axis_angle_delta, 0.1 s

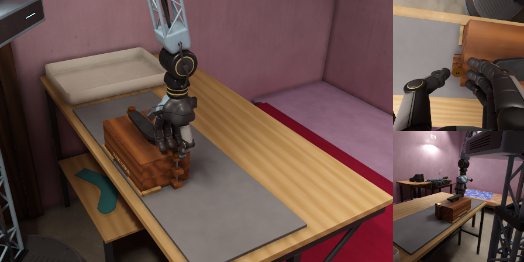R 613 96 155, -3 1 -100, -71 70 3, 37, tips 0 -31 176, 30 28 178, 0 29 178, -30 28 178. Camera 889 -1025 891, -16 85 -51, 98 20 2

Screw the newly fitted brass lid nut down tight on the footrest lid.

position: 0.1 -0.1 -0.2; rotation: 0.00 0.00 1.00 28.0; gripper: 3.7; thumb: 0.0 0.0 0.0; index: 0.0 -0.1 0.0; middle: 0.0 0.0 0.0; ring: 0.0 0.0 0.0
